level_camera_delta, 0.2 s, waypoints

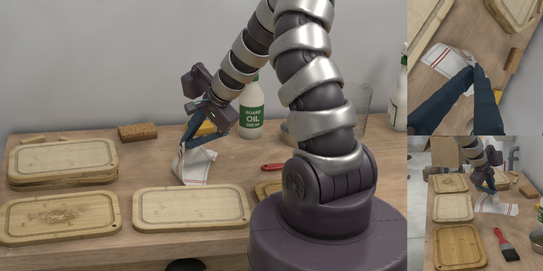R -41 849 1624, -43 84 32, -67 -54 51, 2. Camera 938, 0 45 89, 100 0 0

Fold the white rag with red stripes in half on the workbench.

R520550460498507498498
